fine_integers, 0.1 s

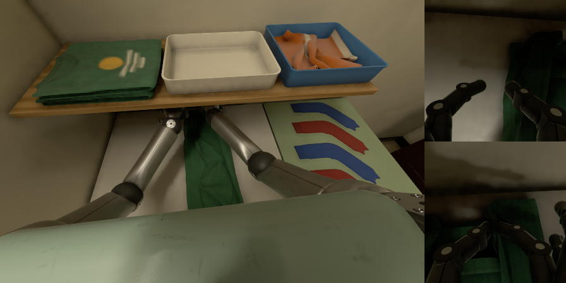R 743 -70 795, 57 -10 -81, -3 -99 10, 0, tips 0 -10 146, 23 78 145, 0 8 147, -23 78 145. L 658 117 846, 50 9 -86, 2 -100 -9, 22, tips 0 21 145, 23 -103 129, 0 -19 147, -23 -102 130. Base. Head -6 59. Camera 123 -7 1457, 51 -6 -86, -11 -99 0
74278,-6980,79542,28950,108,9101,0,0,-1009,14636,2303,7752,14475,0,753,14664,-2303,7775,14506,65818,11692,84555,-29431,35,-7819,2246,0,2102,14503,2303,-10297,12871,0,-1915,14655,-2303,-10225,12954,0,0,0,-1098,10255

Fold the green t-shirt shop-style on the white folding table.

74211,-7530,79323,29001,113,8963,0,0,2549,12228,2303,7726,14486,0,-3975,10828,-2303,7801,14533,65815,11685,84551,-29434,37,-7818,2217,0,2127,14513,2303,-10346,12905,0,-1957,14663,-2303,-10230,12917,0,-1,0,-1098,10255
